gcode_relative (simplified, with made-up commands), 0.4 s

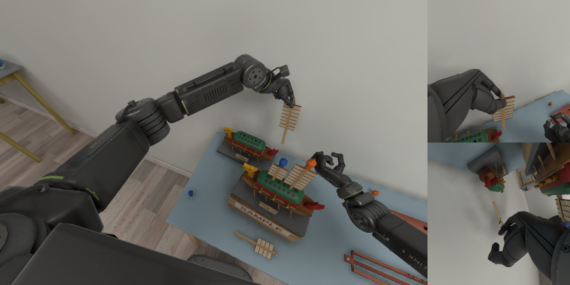R 538 -258 245, 94 2 35, 9 95 -30, 10, tips 15 23 90, 14 56 91, 5 36 62, -8 34 55, -18 33 50. L 620 -114 346, -20 -67 -71, -97 25 4, 0, tips 12 -31 104, 14 -46 105, 6 -38 53, -8 -35 48, -18 -35 43. Base. Head 15 52. Camera 127 17 714, 59 16 -79, 25 -97 0

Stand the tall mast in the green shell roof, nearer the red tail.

T1 G91 G1 X0.0 Y0.0 Z0.0 A0.0 B0.0 C0.0 S10.6
T2 G91 G1 X9.7 Y53.9 Z-20.3 A6.1 B-3.0 C-1.5 S0.2
T2 M100 (thumb) 1.1 -1.0 -0.5
T2 M100 (middle) 0.0 0.0 -1.0
